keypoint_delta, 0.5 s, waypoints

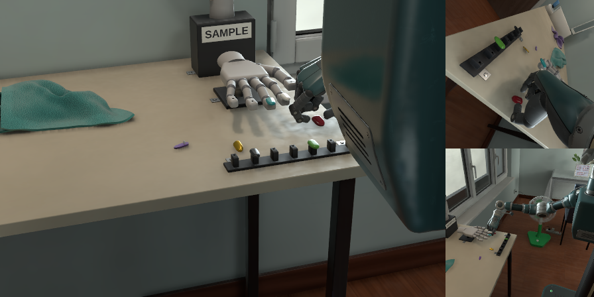R 162 529 1131, -7 97 22, -94 1 -35, 16, tips 17 25 106, 17 68 107, 6 43 74, -10 40 66, -22 39 60. Base. Camera 534, -1 46 89, 100 2 0

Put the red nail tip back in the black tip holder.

R506507504498500501493501489t500499500i500500500m500500500r500500500l500500500 B500500500
